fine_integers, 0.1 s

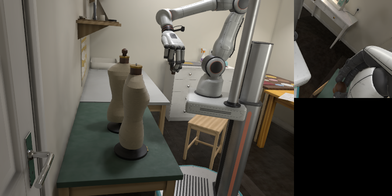R 276 172 398, 0 0 -100, -54 84 0, 21, tips 22 45 176, 34 86 177, 9 87 178, -14 61 80, -31 60 72. Base. Camera 188 1345 608, 18 -93 -32, -97 -21 8
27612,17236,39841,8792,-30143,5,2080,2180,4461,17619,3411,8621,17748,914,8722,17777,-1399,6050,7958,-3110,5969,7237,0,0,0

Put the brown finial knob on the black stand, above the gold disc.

27634,17268,39832,8795,-30128,22,581,2574,8231,16123,3079,6842,17065,792,6721,16874,-1416,6058,7955,-3042,5940,7242,3279,4633,-9
